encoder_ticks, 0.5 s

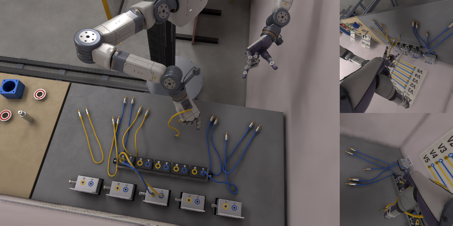R joints 29 104 -30 121 74 -54 47, 456 -461 202, 0 0 -100, 97 -24 0, 65, tips 15 -8 124, 15 101 125, 6 43 74, -10 40 66, -21 39 60. L joints 116 15 -118 94 38 13 -43, 567 -182 330, 65 -76 2, 64 56 52, 72, tips 15 12 123, 15 -106 124, 6 -44 74, -10 -40 66, -22 -40 60. Torso joints 709. Base. Camera 649 -805 1184, -25 29 -92, 76 64 -1
2374,3235,1702,3420,2894,1429,2580,65,15,-8,124,15,101,125,6,43,74,-10,40,66,-21,39,60,3371,2215,705,3119,2475,2201,1554,72,15,12,123,15,-106,124,6,-44,74,-10,-40,66,-22,-40,60,709,0,0,2048

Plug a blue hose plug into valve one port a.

2374,2995,1844,3390,2804,1209,2507,66,16,-8,125,15,102,125,6,43,74,-10,40,66,-21,39,59,3375,2297,702,3177,2465,2160,1549,72,15,12,123,15,-106,124,6,-44,75,-10,-40,66,-22,-40,60,709,0,0,1998
